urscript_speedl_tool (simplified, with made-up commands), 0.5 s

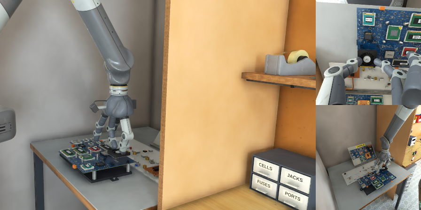R -121 336 1045, 1 100 0, -58 0 81, 33, tips 0 -30 176, 30 110 168, 0 26 178, -30 111 167. Base. Camera 437, 1 18 98, 100 -4 0

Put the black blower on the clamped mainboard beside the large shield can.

speedl(in_tool([0.011, 0.008, 0.001, 0.00, 0.00, 0.00]), a=5)
rq_move(225)
set_thumb([0.000, 0.000, 0.000])
set_index([0.000, 0.000, 0.000])
set_middle([0.000, 0.000, 0.000])
set_ring([0.000, 0.000, 0.000])
set_base([0.000, 0.000, 0.000])
